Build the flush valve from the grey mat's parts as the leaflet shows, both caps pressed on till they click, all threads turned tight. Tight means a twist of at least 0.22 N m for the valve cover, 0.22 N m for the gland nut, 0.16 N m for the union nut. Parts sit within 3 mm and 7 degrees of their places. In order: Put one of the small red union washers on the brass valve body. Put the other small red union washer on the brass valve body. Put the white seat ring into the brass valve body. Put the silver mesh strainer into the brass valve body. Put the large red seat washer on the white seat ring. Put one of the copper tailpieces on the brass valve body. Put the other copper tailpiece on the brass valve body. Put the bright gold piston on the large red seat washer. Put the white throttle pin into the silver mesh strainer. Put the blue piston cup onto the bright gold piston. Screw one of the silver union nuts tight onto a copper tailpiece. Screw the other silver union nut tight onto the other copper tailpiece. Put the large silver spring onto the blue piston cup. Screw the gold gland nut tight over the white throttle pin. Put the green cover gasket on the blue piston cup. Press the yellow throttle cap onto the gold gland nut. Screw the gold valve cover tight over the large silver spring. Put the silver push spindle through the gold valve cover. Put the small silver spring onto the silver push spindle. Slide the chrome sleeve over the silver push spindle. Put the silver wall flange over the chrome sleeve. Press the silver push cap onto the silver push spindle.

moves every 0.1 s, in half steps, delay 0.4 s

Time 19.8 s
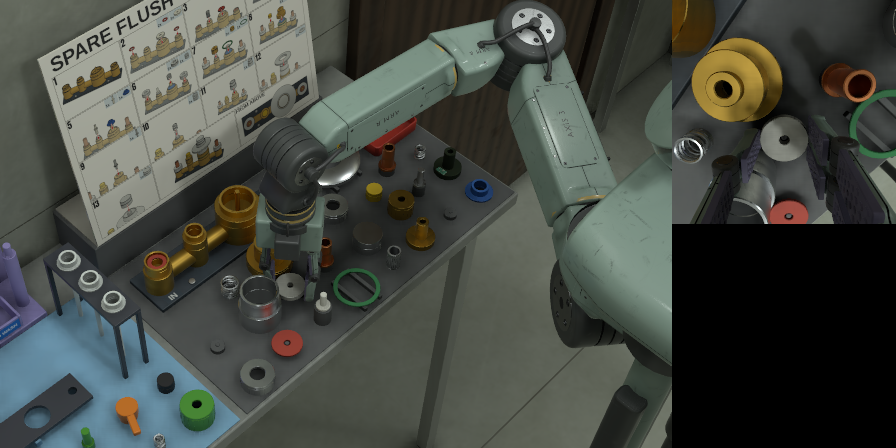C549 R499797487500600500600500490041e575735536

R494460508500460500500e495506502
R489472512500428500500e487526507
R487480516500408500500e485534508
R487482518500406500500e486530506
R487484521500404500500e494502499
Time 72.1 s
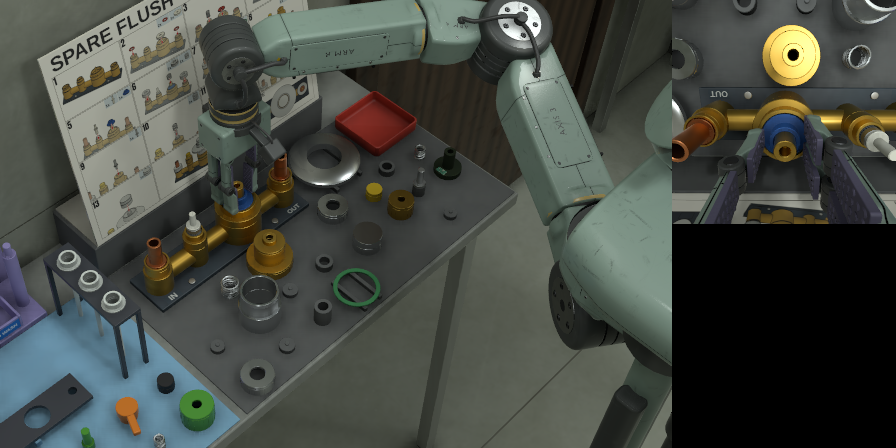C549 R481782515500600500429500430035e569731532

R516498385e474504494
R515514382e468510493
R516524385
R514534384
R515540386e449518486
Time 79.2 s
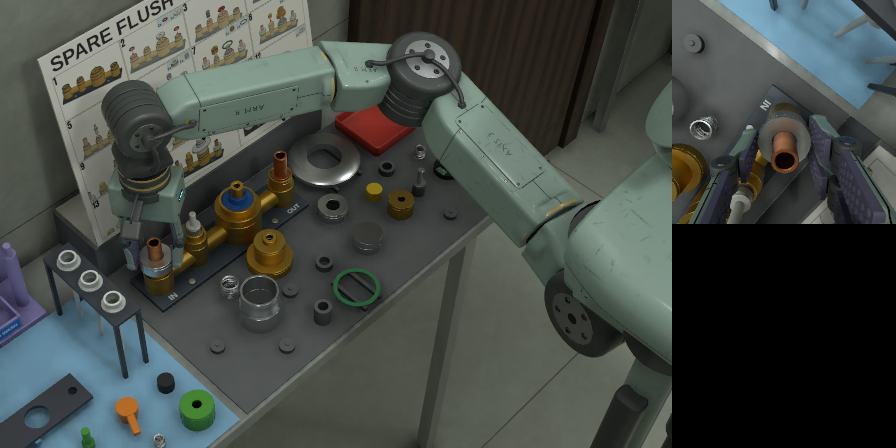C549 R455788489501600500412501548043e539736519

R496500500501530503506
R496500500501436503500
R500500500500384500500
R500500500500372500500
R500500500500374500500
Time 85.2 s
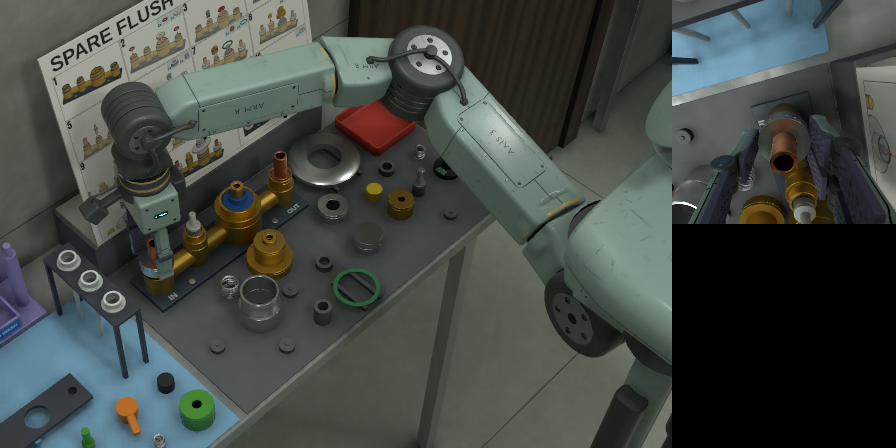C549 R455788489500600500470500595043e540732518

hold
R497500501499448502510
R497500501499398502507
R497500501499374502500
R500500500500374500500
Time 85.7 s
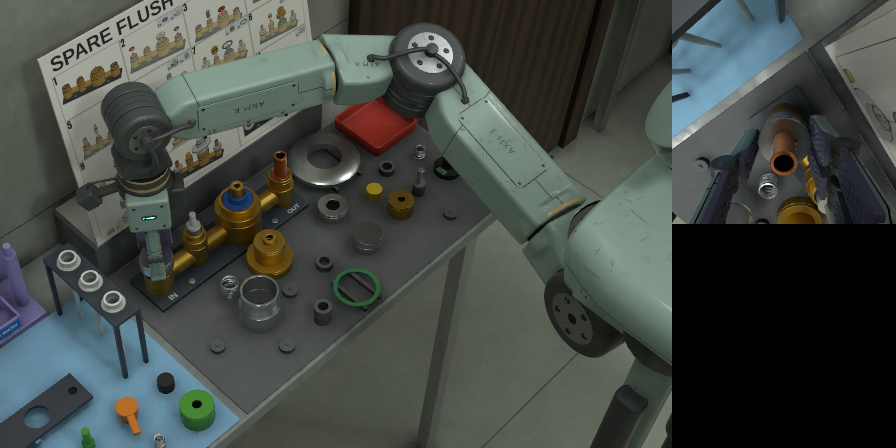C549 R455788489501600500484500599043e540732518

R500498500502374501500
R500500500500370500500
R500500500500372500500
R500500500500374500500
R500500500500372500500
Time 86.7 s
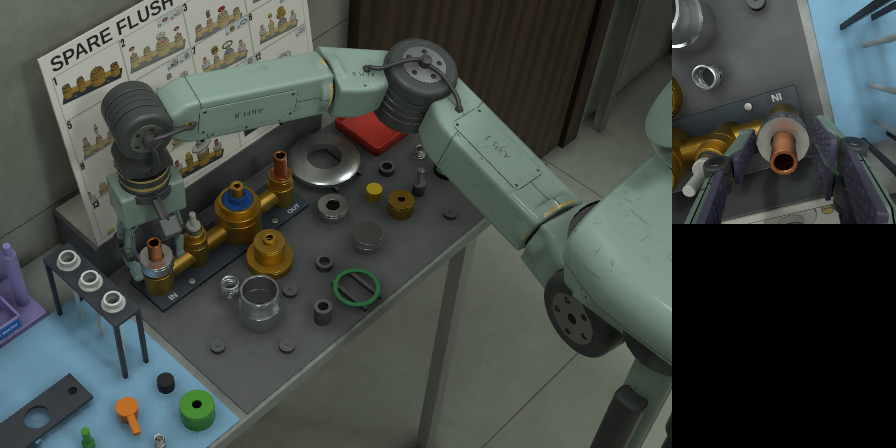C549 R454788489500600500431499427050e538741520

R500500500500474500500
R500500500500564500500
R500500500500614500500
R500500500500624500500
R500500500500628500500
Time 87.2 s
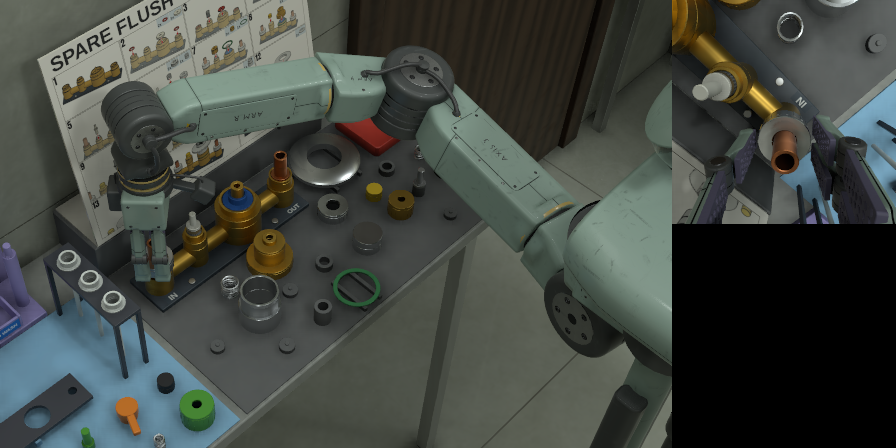C549 R454788489500600500500500400043e538743520

R501500498500628500490
R499500497500628500500
R499500497500626500500
R498500499500626500500
R496500498499626502500
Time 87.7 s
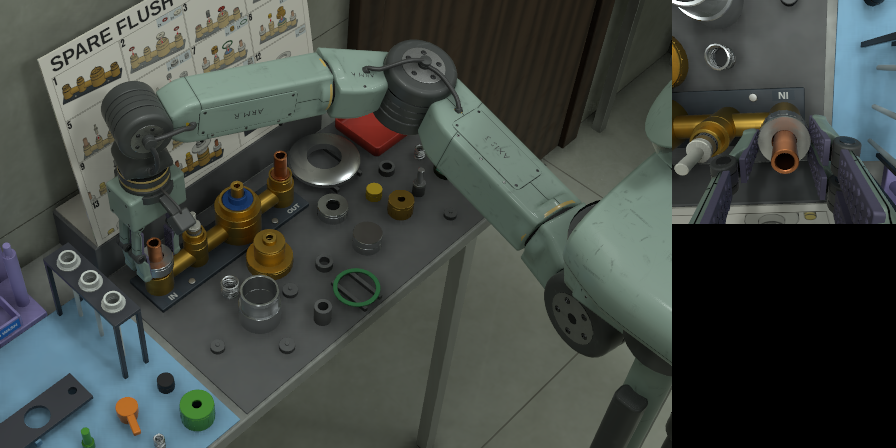C549 R454788489500600500412500452043e538740520

R496500498499626502500
R496500498499628502500
R496500498499628502500
R496500500499612502510
R496500500499528502507
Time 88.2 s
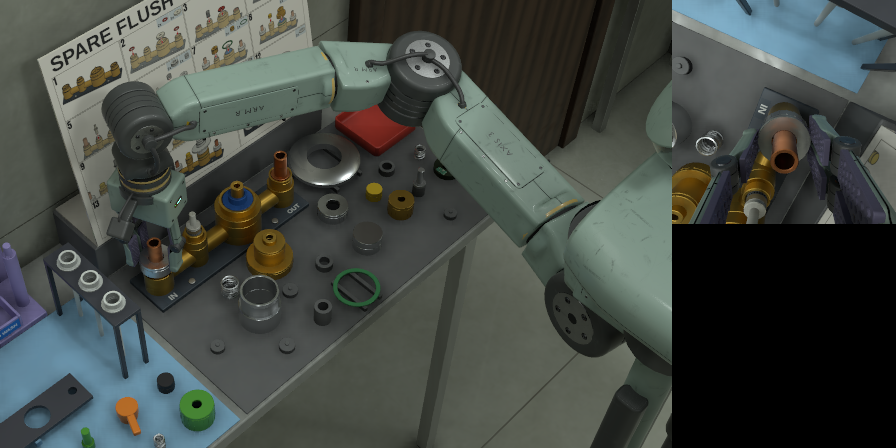C549 R455788489500600500418500557043e539736519

R497500501500436500500
R500500500500384500500
R500500500500372500500
R500500500500374500500
R500500500500374500500
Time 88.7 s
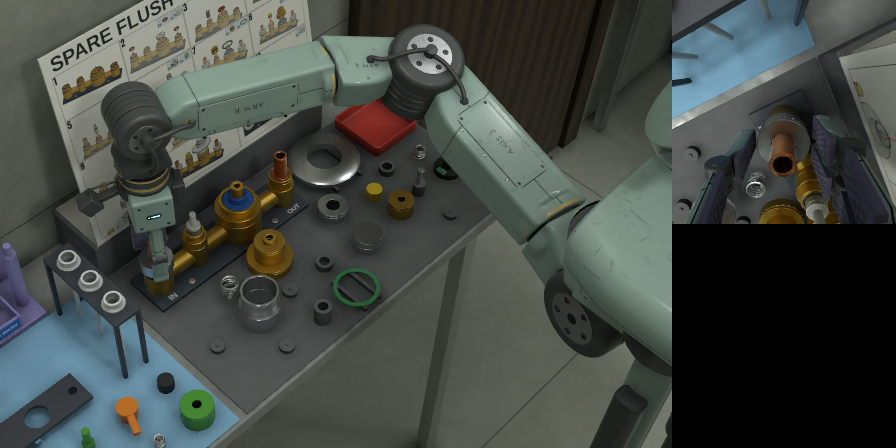C549 R454788489500600500453500588050e539734518

R500500500500372500500
R500500500500370500500
R500500500500374500500
R500500500500374500500
R500500500500374500500
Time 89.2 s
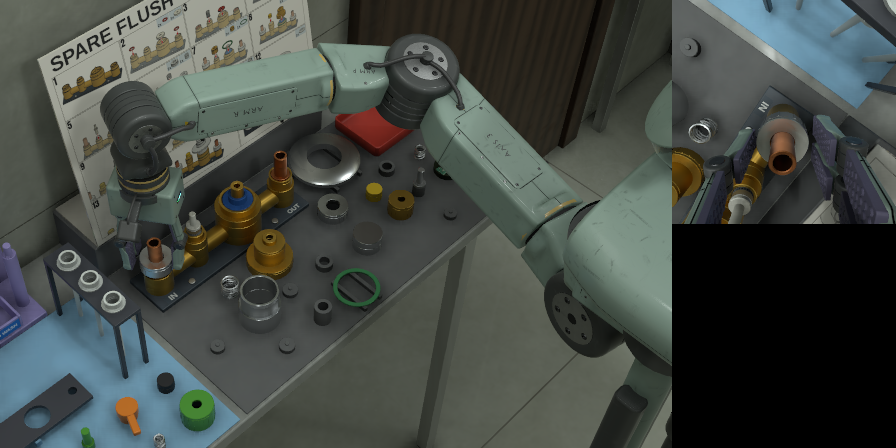C549 R454788489500600500400500496050e539739519

R500500500500374500500
R500500500500374500500
R498500499500388500486
R500500500500472500500
R500500500500564500500
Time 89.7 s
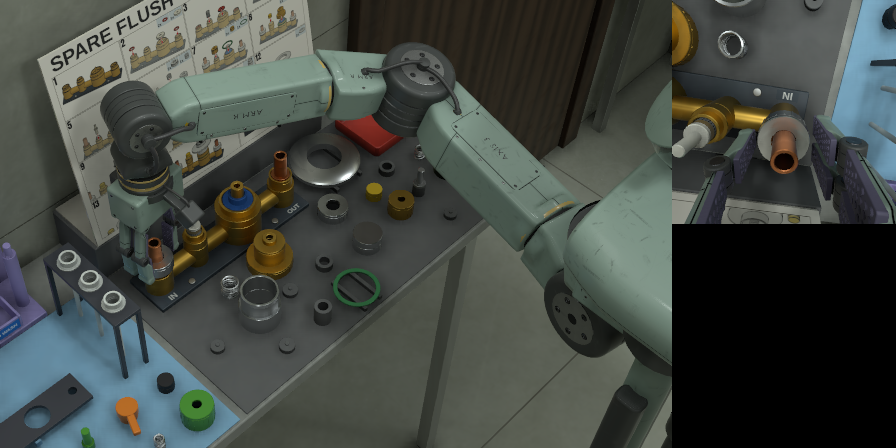C549 R454788489500600500459500409050e538742520

R500500500500616500500
R500500500500626500500
R500500500500626500500
R501500498500628500500
R499500497500626500490
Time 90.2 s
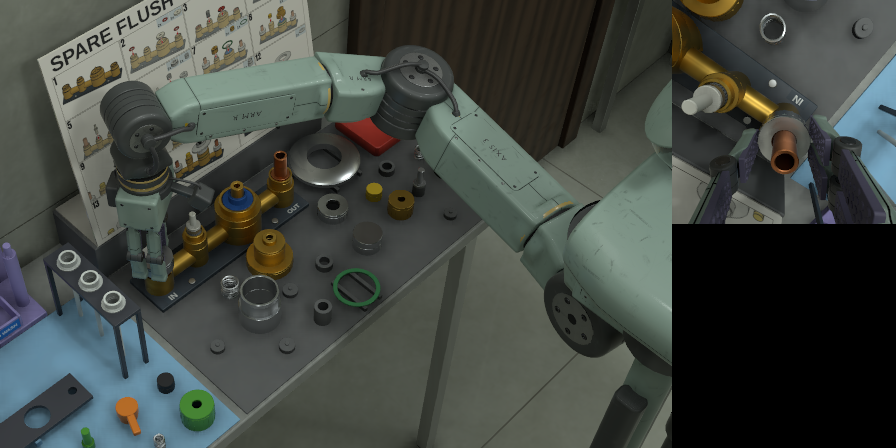C549 R454788489500600500452500412044e538742520

R499500497500628500500
R499500497500626500500
R498500499500628500500
R496500498500628500500
R496500498500628500500
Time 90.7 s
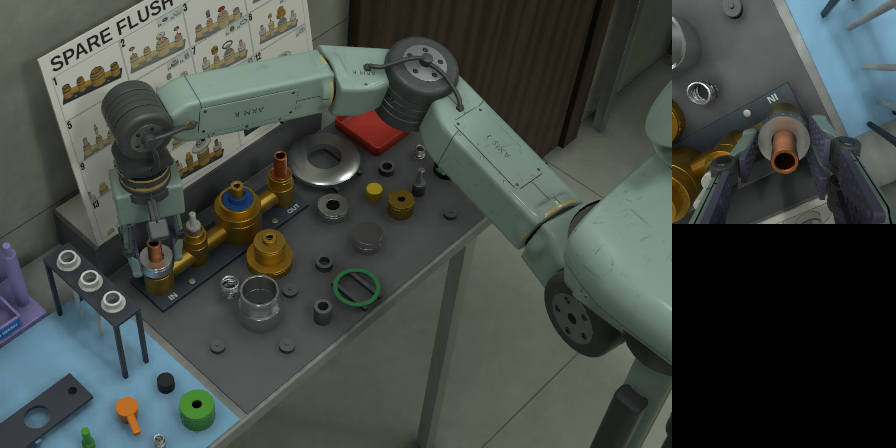C549 R455788489500600500400500494043e539739519

R496500498500628500500
R496498498500620500500
R496498500499578502500
R496498500499532502500
hold
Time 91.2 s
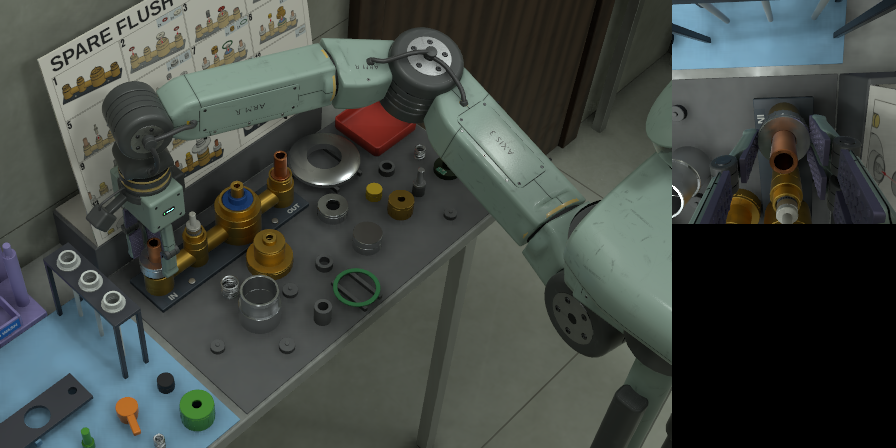C549 R455788489500600500461500592043e540734518

hold
R496498500499448502510
R496498500499398502507
R497500501500374500500
R500502500500374500500
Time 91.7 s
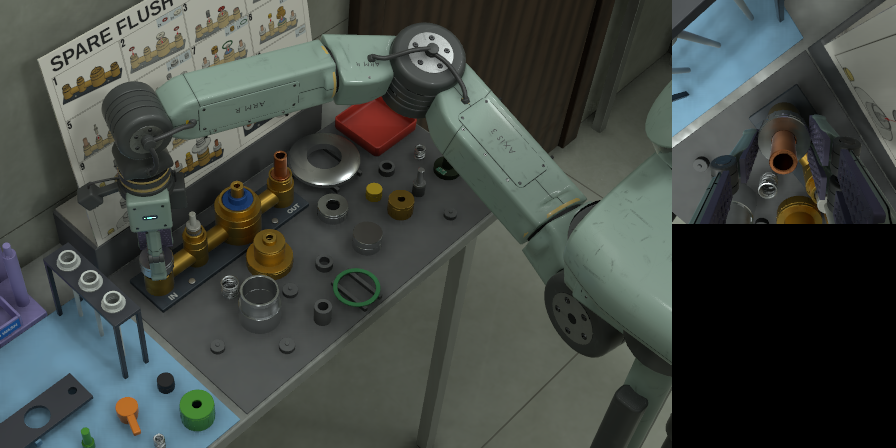C549 R455788489501600500484500599043e540732518

R500500500500374500500
R500500500500372500500
R500500500500374500500
R500500500500374500500
R500500500500372500500
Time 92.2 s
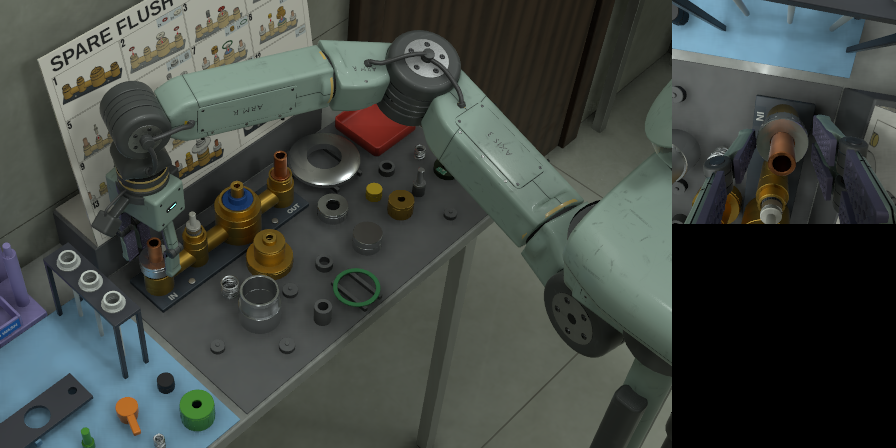C549 R454788489500600500404500529050e539737519

R500500500500374500500
R500500500500372500500
R500502500500374500500
R500502500500370500500
R500500500500388500486
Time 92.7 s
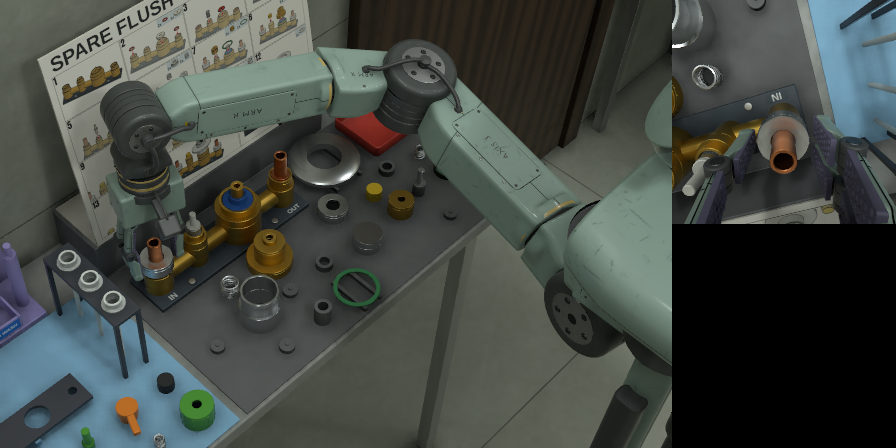C549 R454788489500600500424500435050e538741520

R500500500500472500500
R500500500500564500500
R500500500500616500500
R500500500500626500500
R498500499500628500500
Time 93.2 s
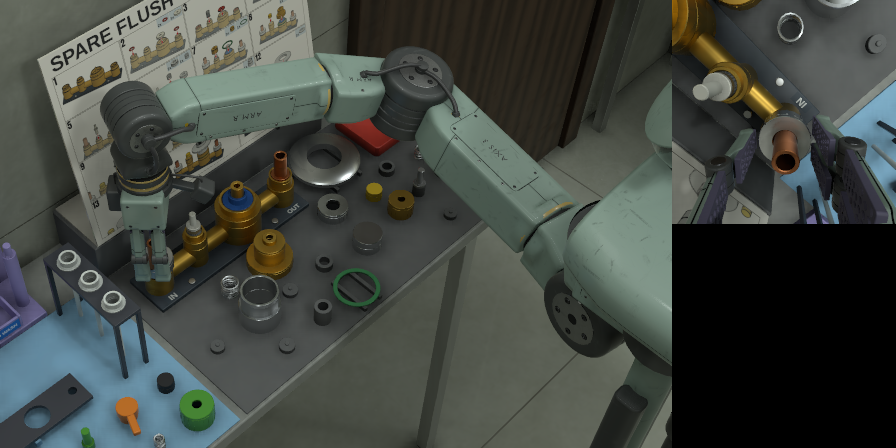C549 R454788489500600500500500400044e537744520

R498500499500626500490
R498500499500628500500
R498500499500626500500
R498500499500628500500
R496500498500628500500
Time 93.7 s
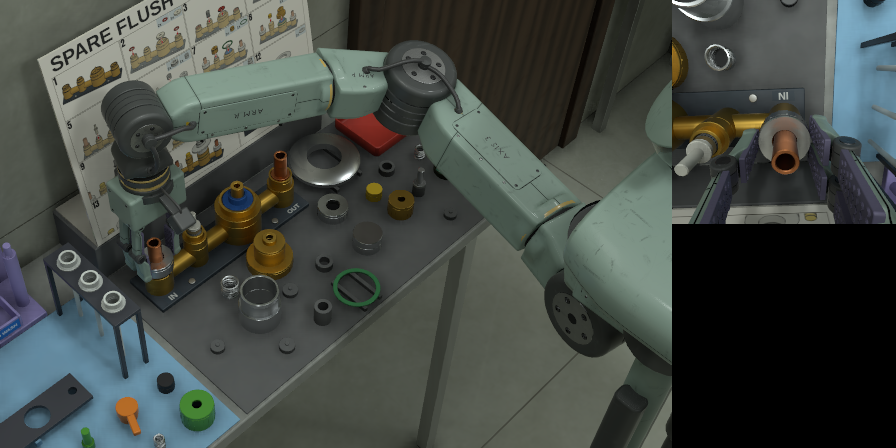C549 R455788489500600500412500452043e538740520

R496498498500628500500
R496498498500628500500
R496498500500628500500
R496498500500612500510
R496498500499526502507
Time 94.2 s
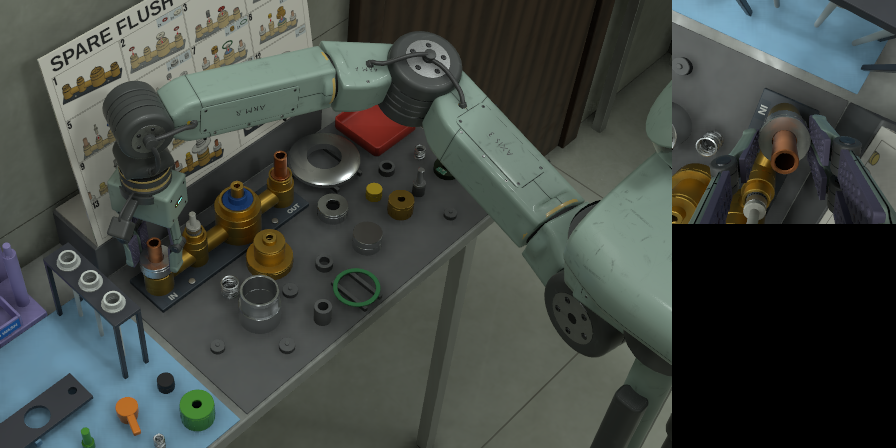C549 R455788489500600500418500558043e539736519

R497500501500436500500
R500500500500384500500
R500500500500376500500
R500500500500374500500
R500500500500372500500
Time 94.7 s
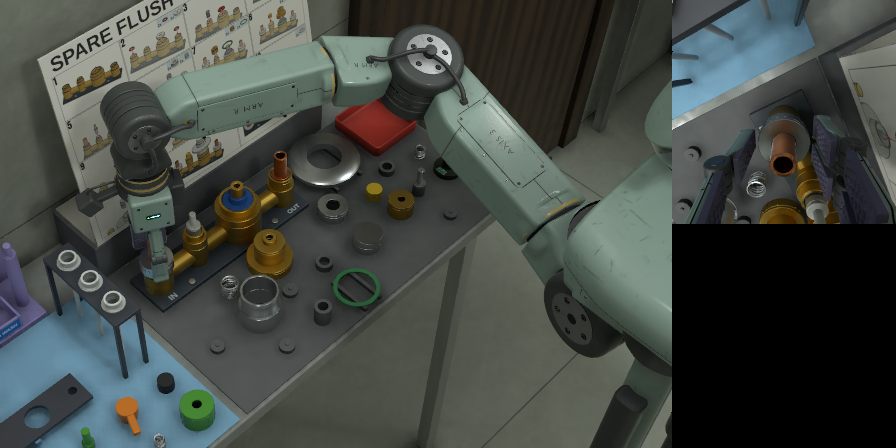C549 R454788489500600500443500582050e539734518

R500500500500372500500
R500500500500374500500
R500502500500372500500
R500502500500370500500
R500500500500372500500
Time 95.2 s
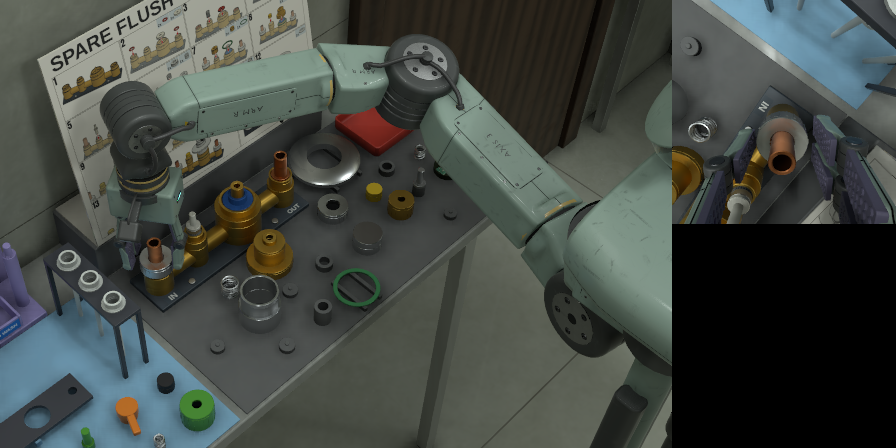C549 R454788489500600500400500497050e538739519

R500500500500374500500
R500500500500374500500
R500500500500390500486
R500500500500472500500
R500500500500560500500
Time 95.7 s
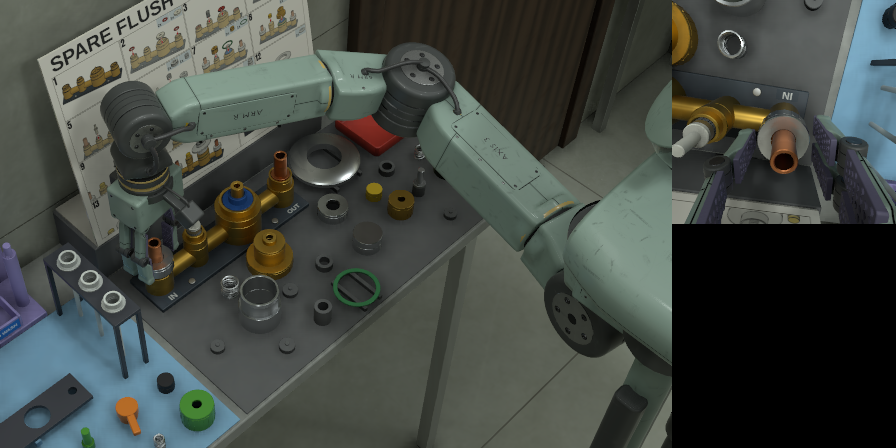C549 R454788489500600500471500404050e538743520

R500500500500612500500
R500500500502624501500
R500500500500624500500
R500500500500624500490
R498500499500624500500
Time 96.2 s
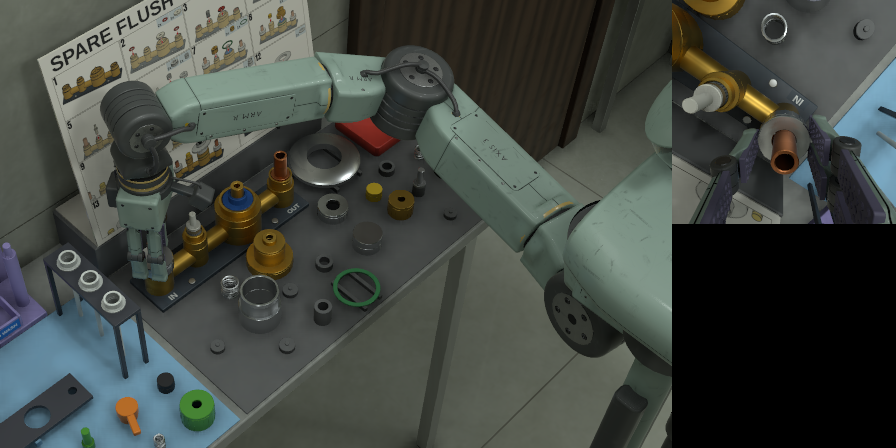C549 R454788489500600500463500407043e538743520

R498500499500624500500
R498498499500624500500
R498498499500622500500
R496498498500622500500
R496498498500616500500
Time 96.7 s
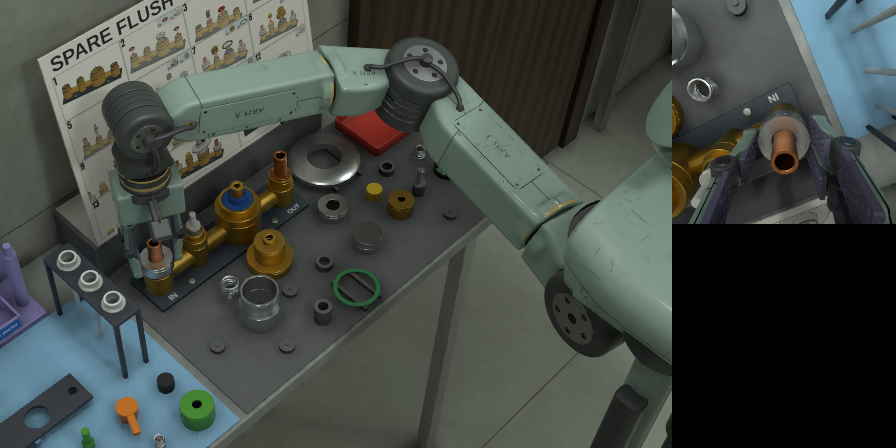C549 R455788489500600500400500501043e539739519

R496498498500576500500
R496498498499532502500
hold
hold
R496498498499528502500
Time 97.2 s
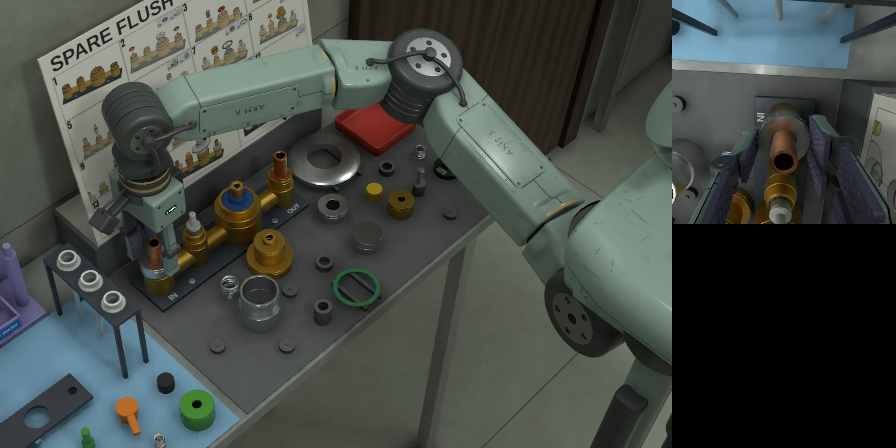C549 R455788489500600500435500576043e539735518

R496498498499558502500
R496498500499572502500
R496498500499568502500
R496498500499544502500
hold
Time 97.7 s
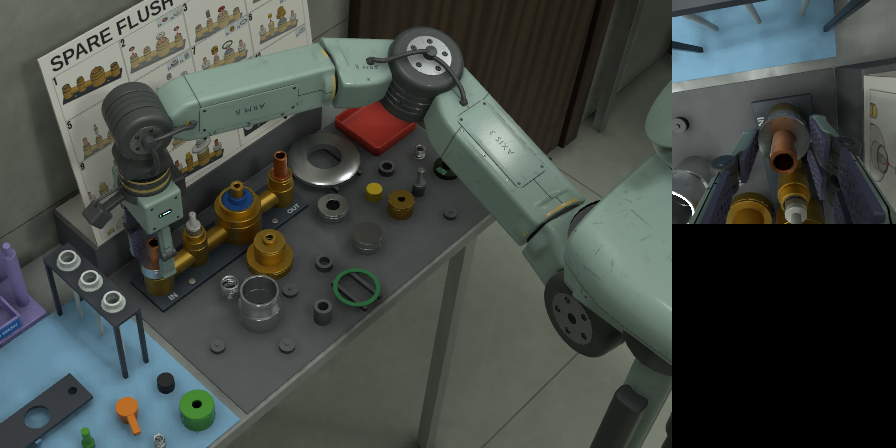C549 R455788489500600500453500588043e540734518

hold
R500498500502504501500
hold
hold
hold
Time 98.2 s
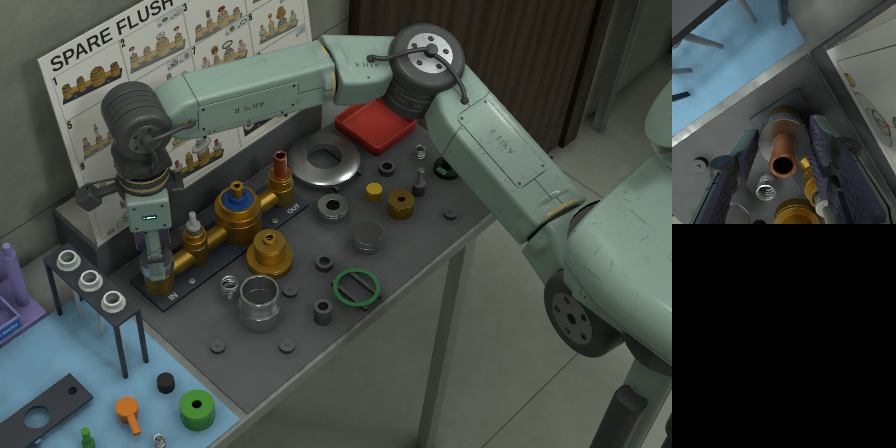C549 R454788489500600499482500598044e540732518

hold
R499498502500450500510
R499498502500400500506
R500500500501376498500
R501502498501374498500
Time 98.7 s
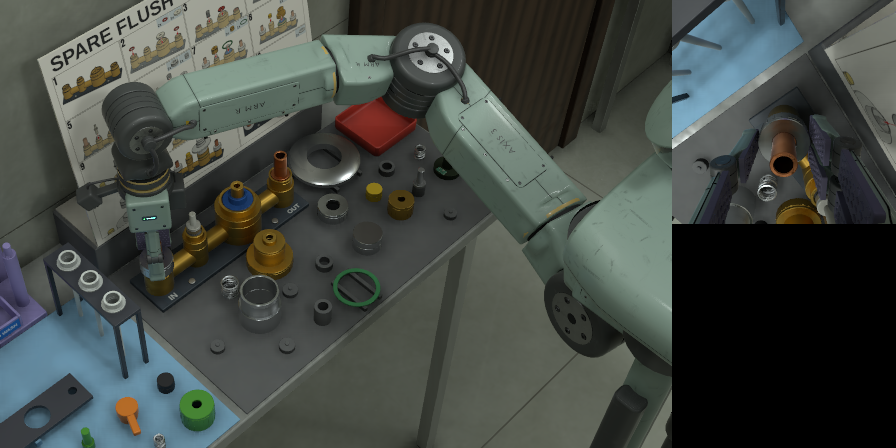C549 R454788489500600500481500598044e540732518

R501502498500372500500
R500502500500374500500
R500500500500372500500
R500500500500374500500
R500500500500372500500
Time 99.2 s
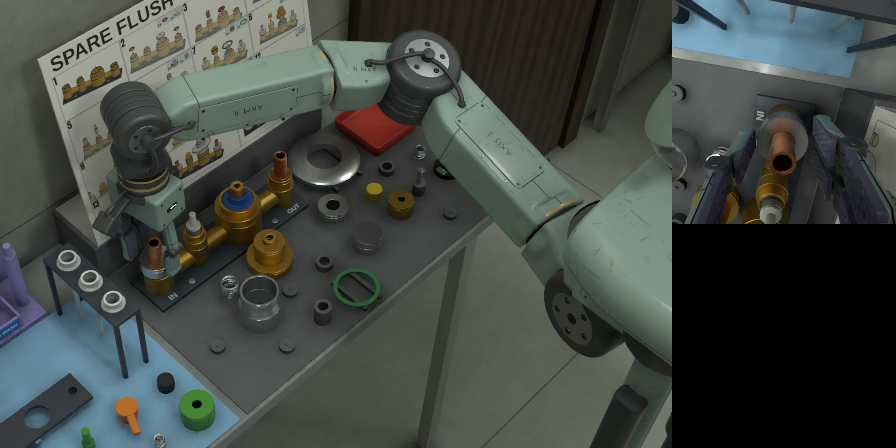C549 R454788489500600500404500528050e539737519

R500500500500372500500
R498500499500372500500
R500500500500390500486
R500500500500472500500
R500500500500560500500
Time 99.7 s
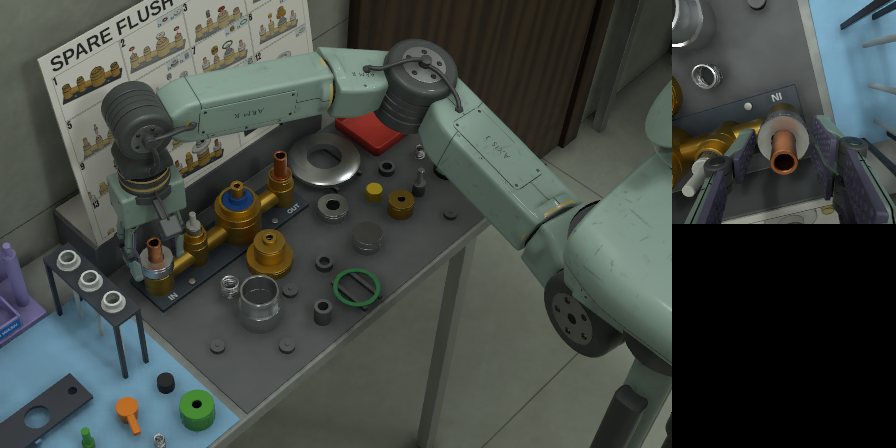C549 R454788489500600500425500434050e538741520

R500500500500614500500
R498500499500624500500
R499500497500626500500
R498500499500620500500
R496500503502578501490
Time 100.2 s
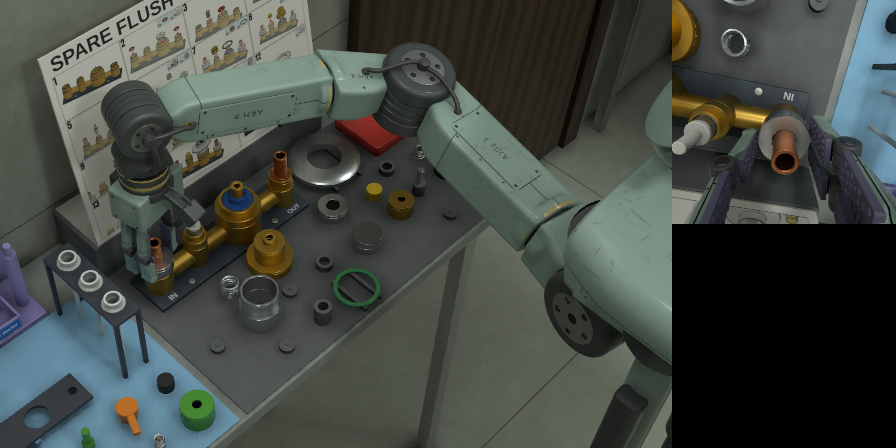C549 R454788489500600500427500431043e538741520

hold
hold
R497500501499504502500
hold
hold
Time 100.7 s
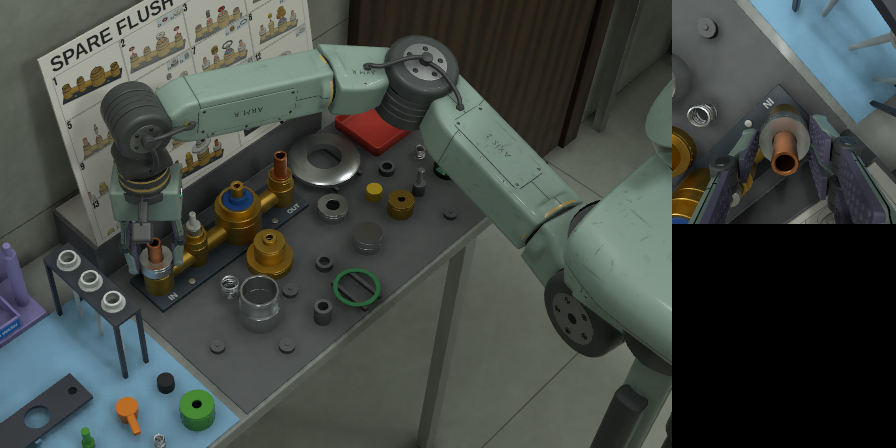C549 R455788489501600500400501501043e539738519

R497500501499540502500
R497500501499572502500
R496500503502560501500
R498500504502528501500
R497500501
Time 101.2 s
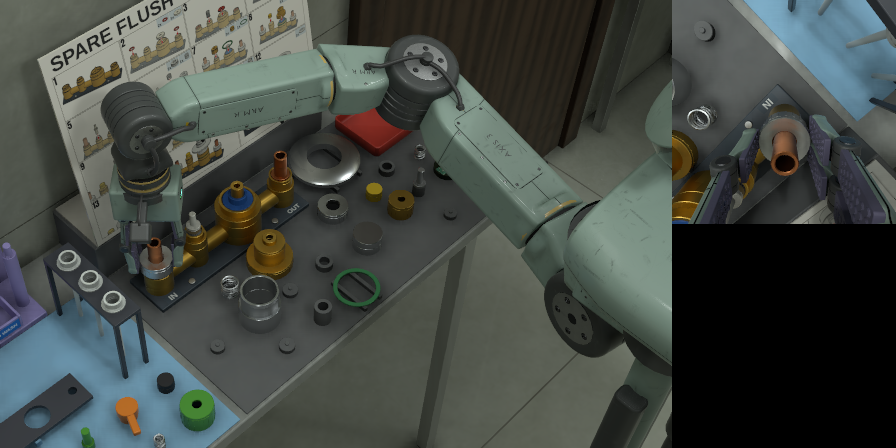C549 R455788488500600499402500518043e539738519

hold
R497500501500500500510
R497500501500500500509
hold
hold
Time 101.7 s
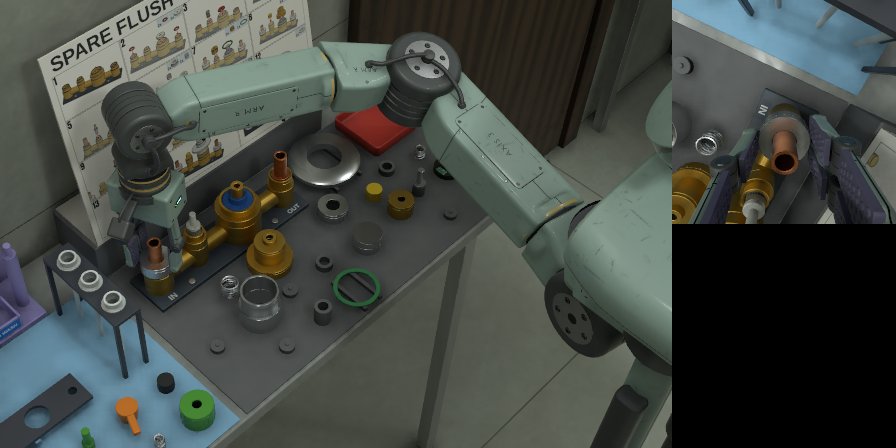C549 R455788489500600500407500536044e539737519

R500496500
R500482500
R504464502500498500503
R518436509500486500500
R537420521500474500500
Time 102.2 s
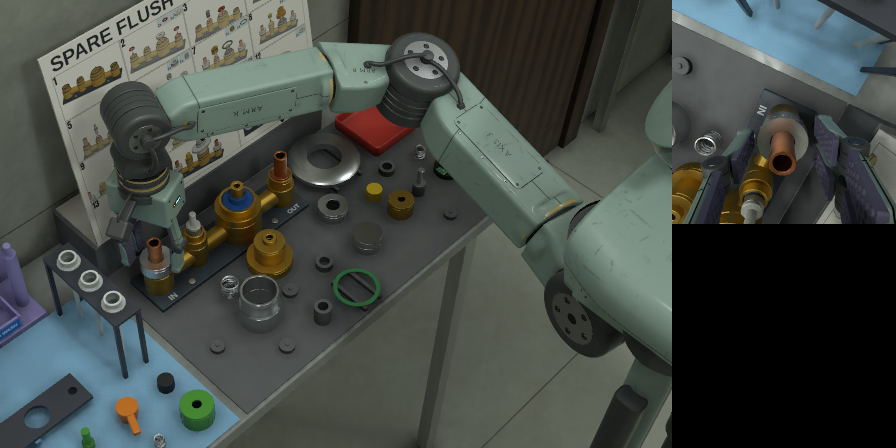C549 R454788489500600500407500536052e539737519

R562428536500464500500
R585446549500456500500
R600472559500454500500
R604492561500454500500
R604512559499454497500
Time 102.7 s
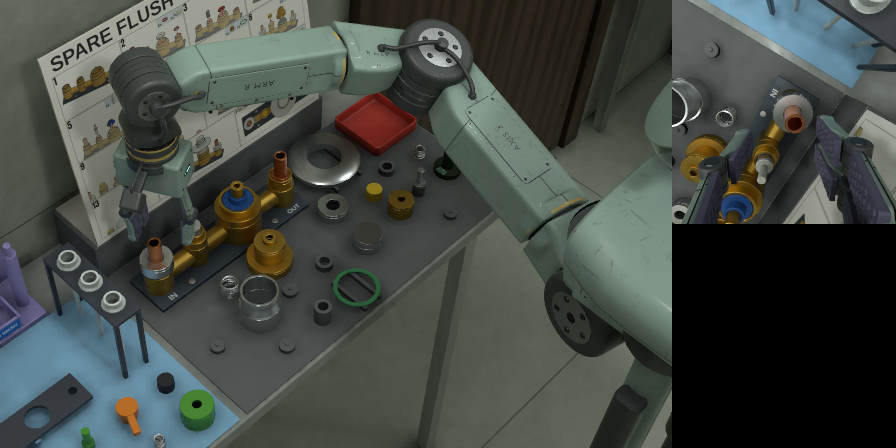C549 R461773493500600500402500521056e545730521

R604524559499452497500
R603534558499452497500e611516533
R600544559499452497500e614516526
R594554554501454498500e602526520
R585566549501456498500e601524513
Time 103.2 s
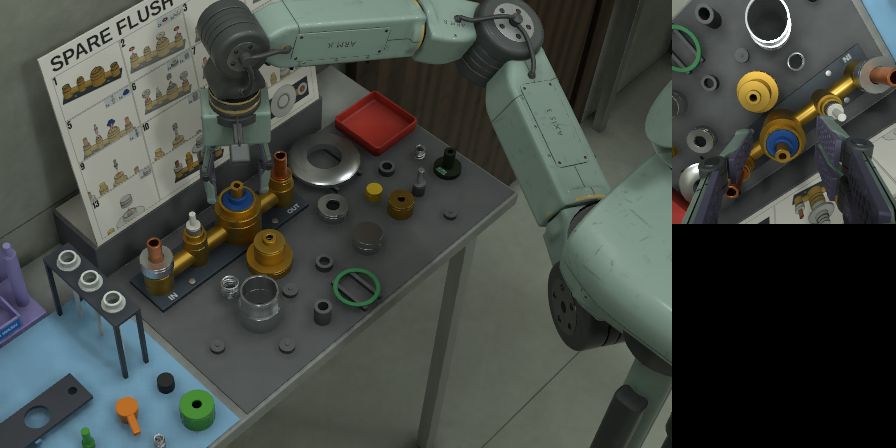C549 R487771507499600500402499481056e570733534

R573576541501458498500e590526507
R560580532498460499500e569538506
R537572521498466499500e541546507
R517554511500478500500
R504526502501490498500
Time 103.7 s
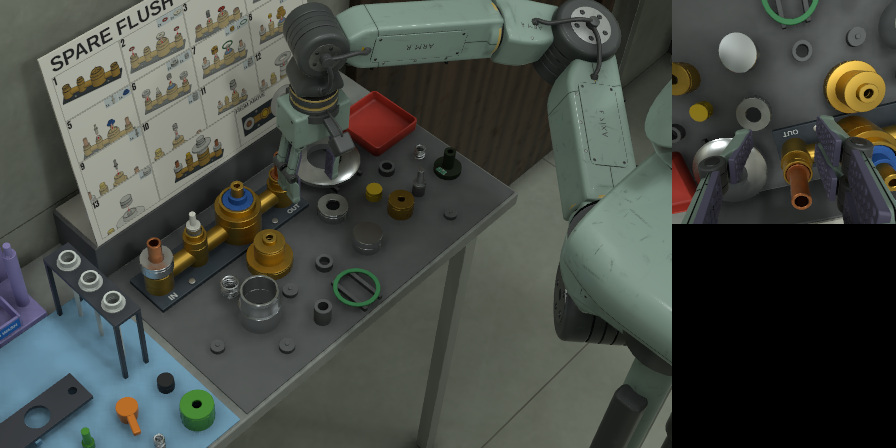C549 R510786521499600501417500444056e598739538

R502508501501496498500
R500500500
hold
R500502500
R500508500
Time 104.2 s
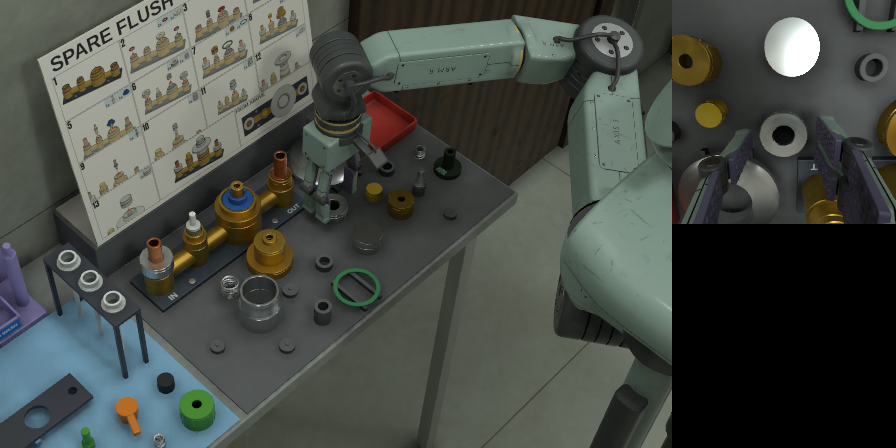C549 R515797524500600500429500430056e603746540

R501516503
R501518503
R499518502500500500481
hold
R500506500
hold
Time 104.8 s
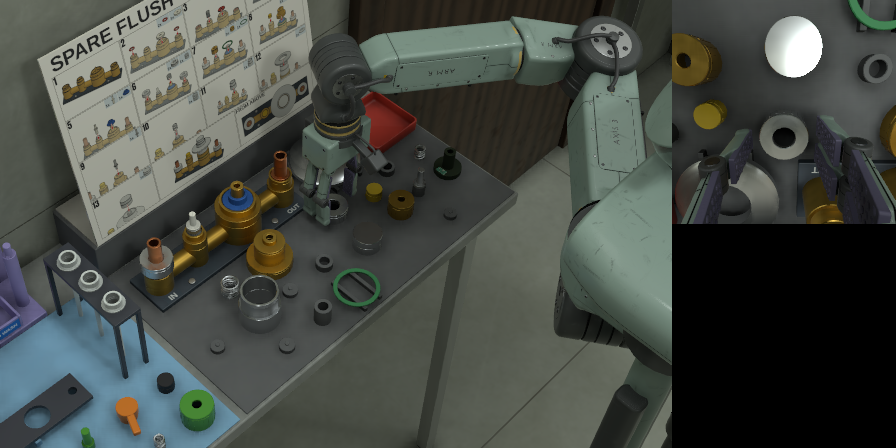C549 R515800524500600500429500430056e603747540

hold
hold
hold
R500484500500500500490
R500464500500498500500
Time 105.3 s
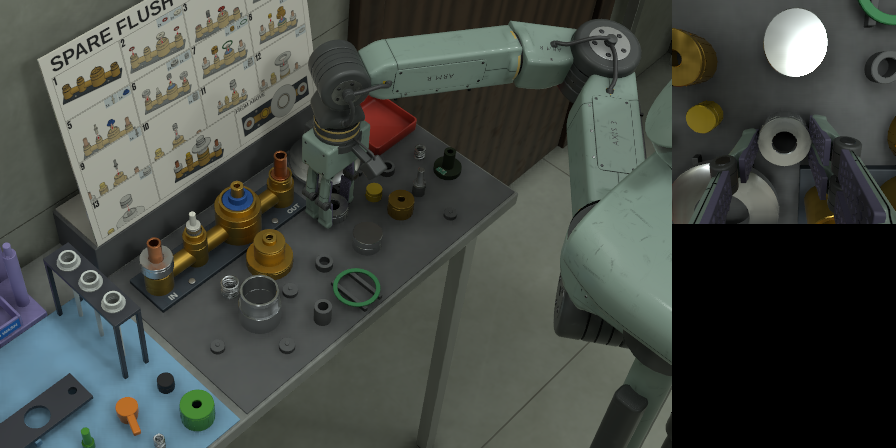C549 R515801524500600500429500430044e603748540

R493430501500480500500
R485406504500460500500
R470394507500444500500e467444490
R452398511500438500500e449434486
R431414517500438500500e428448486
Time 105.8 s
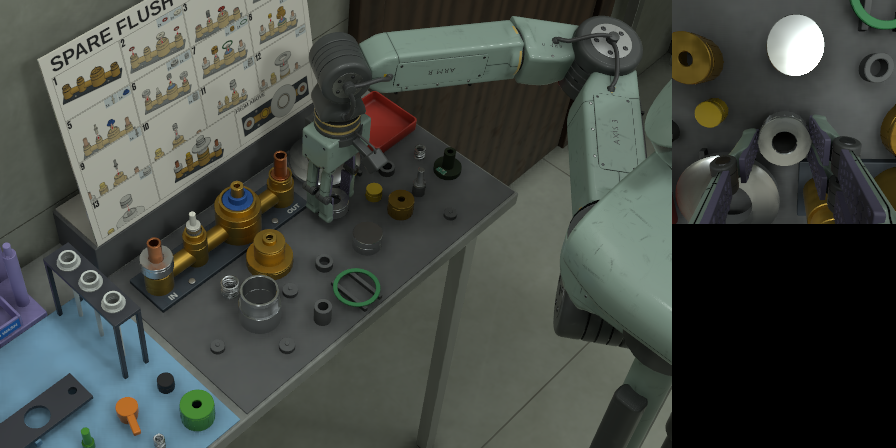C549 R515794524500600500432500427043e603745539

R423438519500444500500
R436474517502456501500
R458500512502470501500
R479510505502484501500
R492506503
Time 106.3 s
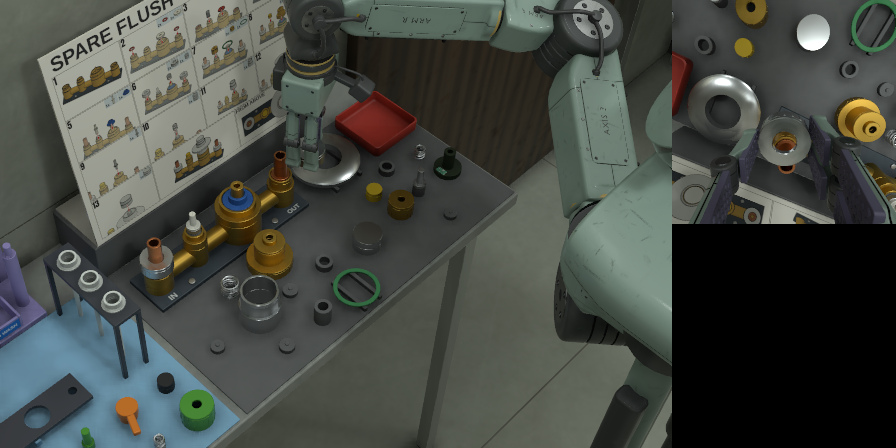C549 R499770528501600499481499402043e588733537

hold
hold
R502512501
R502524501
R501528503
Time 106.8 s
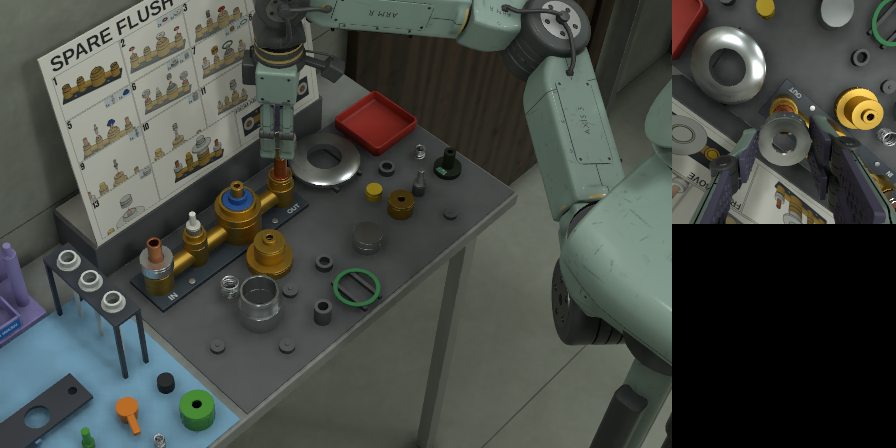C549 R495771529500600500491500400043e582734536

R501522503
R500524500
R501530498
R500538500
R500540500
R500538500
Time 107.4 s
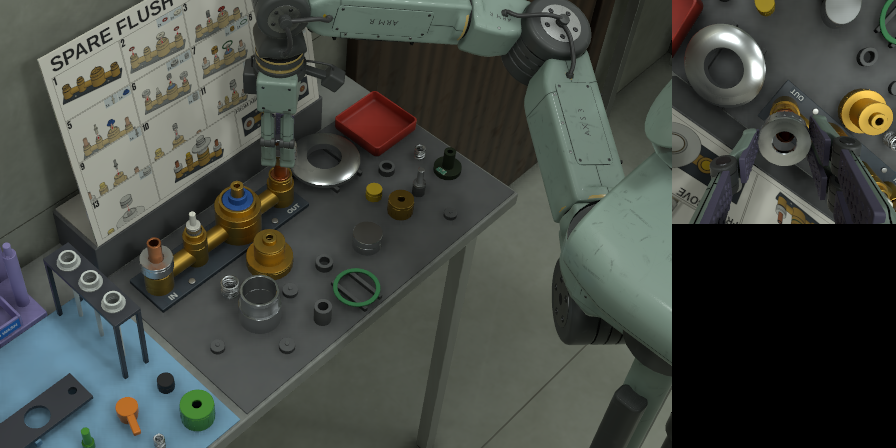C549 R496777529500600500491500400043e583737538

R500530500
R500516500
hold
hold
R500502500500546500500
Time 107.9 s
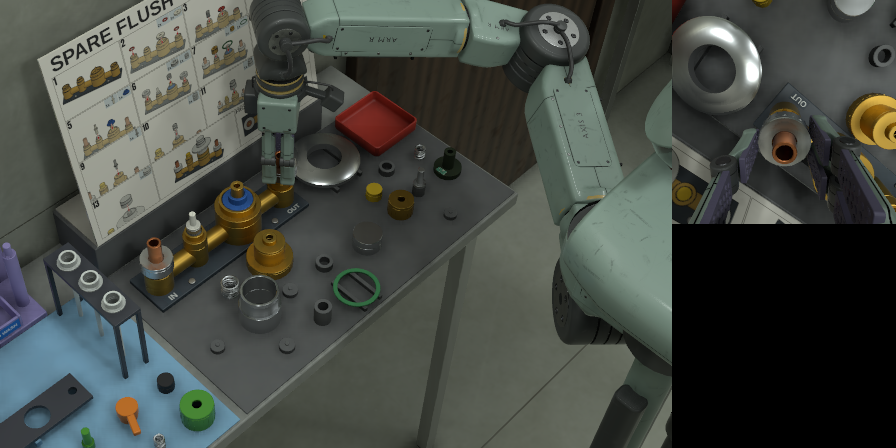C549 R495787529500600500491500400043e584742539

R500502500500592500500
R500502500500616500500
R500502500500616500500
R500502500500618500500
R500502500500618500500
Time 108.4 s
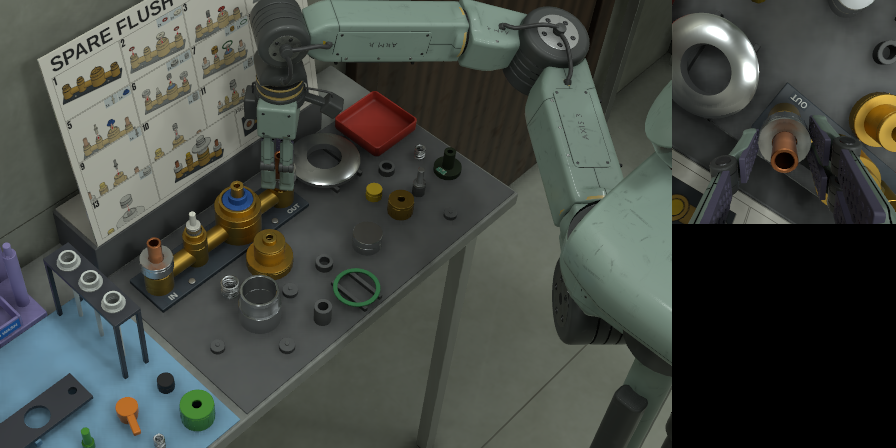C549 R496787529500600500461500408043e584740539

R500502500500618500500
R500502500500616500500e505466489
R500502500500618500500
R498500499500616500500e499492497
R497500501500618500500
